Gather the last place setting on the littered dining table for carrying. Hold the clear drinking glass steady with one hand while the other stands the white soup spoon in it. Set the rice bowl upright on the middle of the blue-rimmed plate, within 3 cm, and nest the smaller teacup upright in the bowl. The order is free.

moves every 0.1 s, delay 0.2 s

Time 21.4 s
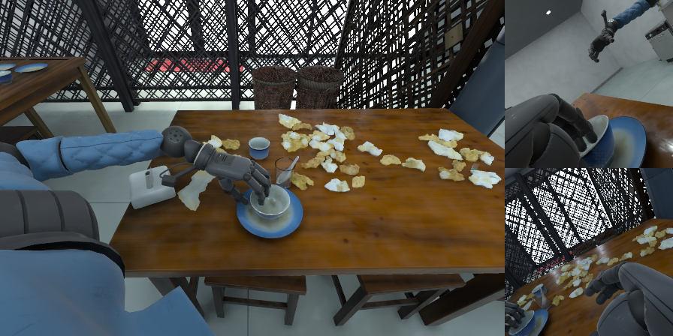C542 R586573270418543538541499591080t516498624i528594625m506595625r483595621e614557152 L499603334545588486414547520029t517476623i526430624m506431624r485425621e389563316

hold
hold
L496491500t500501500i500499500m500499500r500499500
L492483501r500499500e496497496
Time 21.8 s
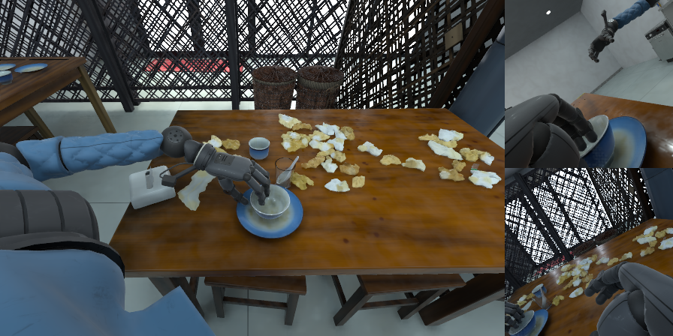C542 R586573270418543538541499591080t516498624i528594625m506595625r483595621e614557152 L499603334545588486414547520030t517477623i526430625m506430624r485429621e389563316

L489474503
L488470508500499502500t500503500i500497500m500497500r500497500
L488478524502497506500t500508500i501492500m500492500r499492500
L489490539503495509500t500513500i501487500m500487500r499487500
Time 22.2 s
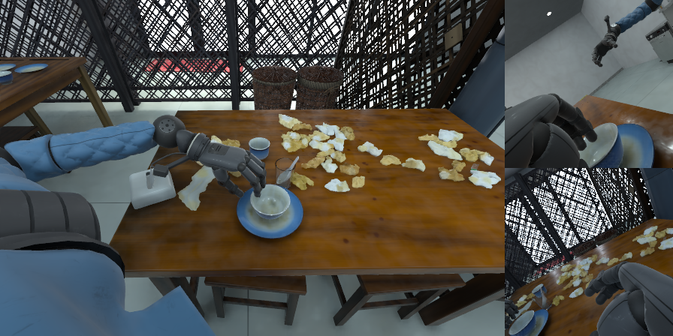C542 R587573270418543538541499591080t516498624i528594625m506595625r483595621e615558152 L495595335545588487414547520032t517478623i526429625m506429624r485428621e387563314

L492497546504494511500t500517500i502484500m500484500r499485500
L495499547504494511500t500518500i502483500m500483500r498483500
L500500547504493512500t500514500i501488500m500487500r499487500
L507501546504493512500
